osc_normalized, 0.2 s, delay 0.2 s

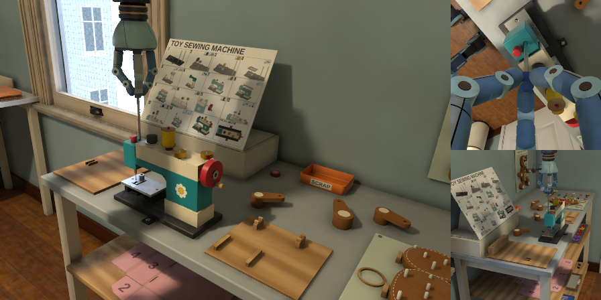R 434 -91 262, 0 0 -100, 43 -90 0, 10, tips 0 -12 146, 11 6 146, -12 7 146. Base. Camera -86 -706 435, 76 53 -37, 59 -81 5

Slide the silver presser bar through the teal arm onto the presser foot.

[0.000, 0.000, -0.045, 0.000, 0.000, 0.000, 1.00, 0.000, 0.000, 0.000, 0.000, 0.000, 0.000, 0.000, 0.000, 0.000, 0.000, 0.000, 0.000]
